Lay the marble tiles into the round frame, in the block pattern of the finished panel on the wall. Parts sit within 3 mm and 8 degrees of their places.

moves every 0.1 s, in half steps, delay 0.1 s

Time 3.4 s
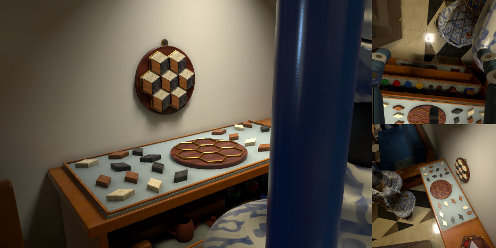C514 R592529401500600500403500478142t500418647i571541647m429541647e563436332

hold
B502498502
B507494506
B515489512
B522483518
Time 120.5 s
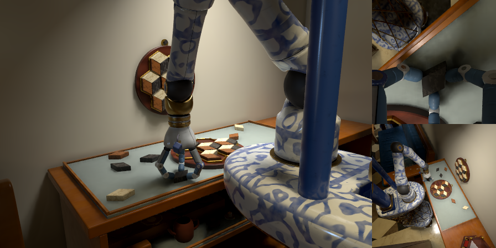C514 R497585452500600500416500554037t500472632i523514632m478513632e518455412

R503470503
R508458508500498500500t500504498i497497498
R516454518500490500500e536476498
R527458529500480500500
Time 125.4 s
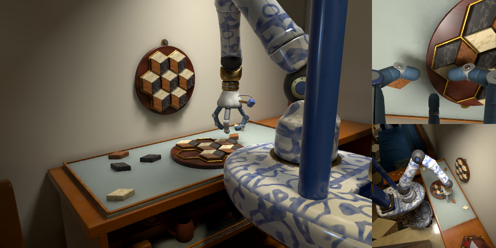C514 R539573522497600499403497474047t500468633i527516633m473516633e531455464

R532502600503490499500
R532500600503490499500
R531500602503490499500
R533500603502490501500
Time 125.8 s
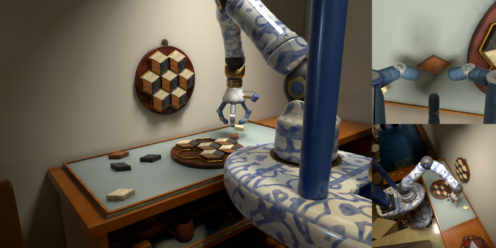C514 R546573544499600499406498467047t500468633i527516633m473516633e533465479

R532502600502490501500
R530510590503490499500e527564559
R524518577503490499500e524566551
R517522559503492499500
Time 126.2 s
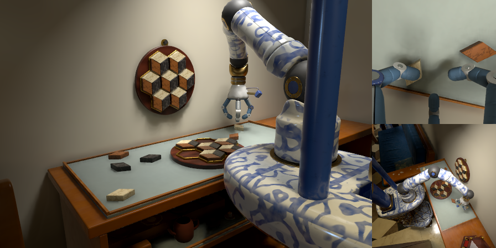C514 R553573566500600499408499460047t500468633i527516633m473516633e540479493

R512520540
R506512518502498501500
R500504504
hold
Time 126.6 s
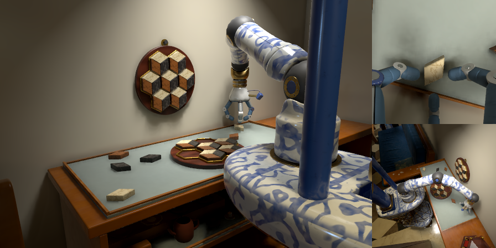C514 R556578575500600499410500456047t500468633i527516633m473516633e544488500

hold
hold
R500514500502502501500
R501528498502504501500
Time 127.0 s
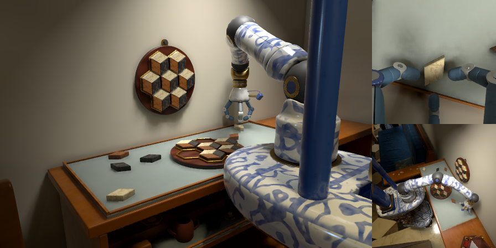C514 R556577575500600499410500456047t500468633i527516633m473516633e544488500

R501532498500504500500
R500526500
R500520500
R501512498t500502500i498498500m502499500
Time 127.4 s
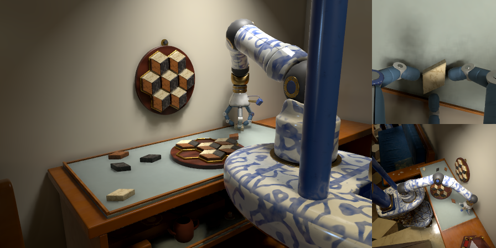C514 R556583575500600500409500458047t500468633i527516633m473516633e544490501

Rt500505500i496497500m504498500
Rt500504500
Ri496498500m504497500
Rt500501500i498499500m502499500
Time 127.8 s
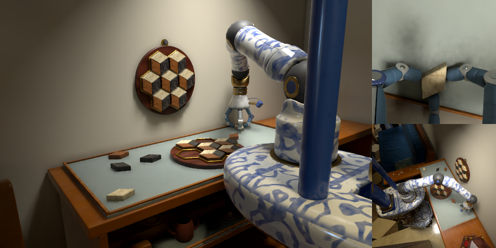C514 R556585575500600500409500458041t500472633i525514633m475514633e544491501

Rt500503499i497499499m502498499
Rt500505498i496498498m504498498
R500494500m504497497
R498484499t500505498i496497497
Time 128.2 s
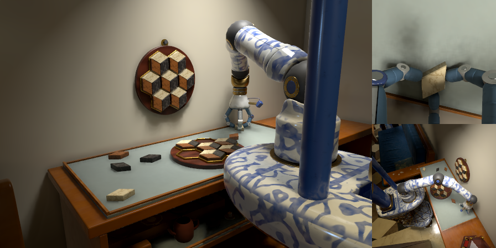C514 R556585575500600500409500458038t500472633i523514633m476514633e544491501

R495470496i496497498m504497498
R491458490500504500500
R480454474500518500500
R468458458498534499500e460456460
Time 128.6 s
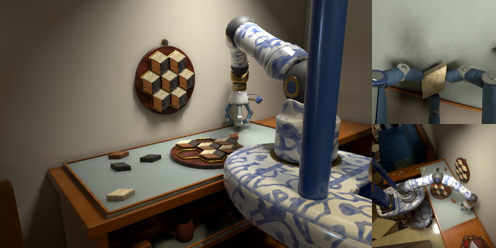C514 R555579574500600500409500459038t500473633i523514632m477514632e543487499

R450470438498548499500e443454448
R439484423498558499500e437454437
R433492416498560499500e438458431
R432496413498560499500e440466430
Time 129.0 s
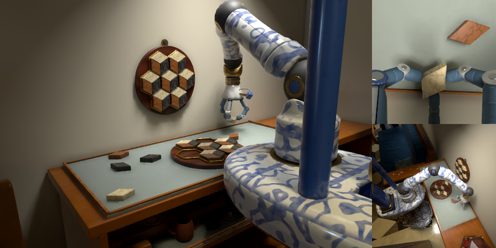C514 R545573561499600500400500492038t500473633i523514632m477514632e532477488

R432498413498562499500
R431500415498562499500
R431500415498560499500i497496498
R433500416498558499500e453486424
